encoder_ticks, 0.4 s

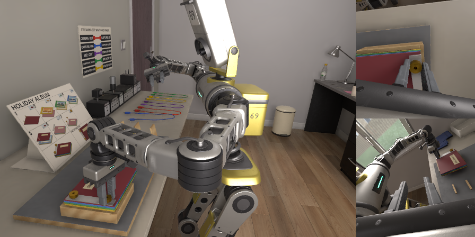R joints 74 93 -59 132 -15 57 -45, 280 -153 335, -2 97 -25, 93 -7 -36, 35. L joints 83 67 -86 110 -94 88 -167, 409 304 89, 0 0 -100, 51 86 0, 24. Torso joints 432. Base. Camera 262 888 545, -7 -94 -34, -100 6 4
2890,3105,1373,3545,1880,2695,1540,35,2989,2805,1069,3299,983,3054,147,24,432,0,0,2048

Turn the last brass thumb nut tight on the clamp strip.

2891,3105,1373,3545,1880,2696,1540,35,2989,2805,1069,3299,983,3054,147,35,432,0,0,2048
